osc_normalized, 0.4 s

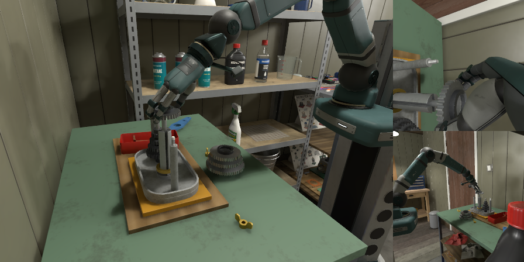R 723 217 1002, 40 -30 -87, 61 80 0, 73, tips 16 4 125, 24 91 126, 6 93 125. Camera 716 764 1176, -11 -92 -38, -99 12 1

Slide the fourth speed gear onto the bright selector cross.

[-0.002, -0.004, -0.108, -0.027, -0.009, 0.030, -0.21, 0.000, 0.000, 0.000, 0.000, 0.000, 0.000, 0.000, 0.000, 0.000]
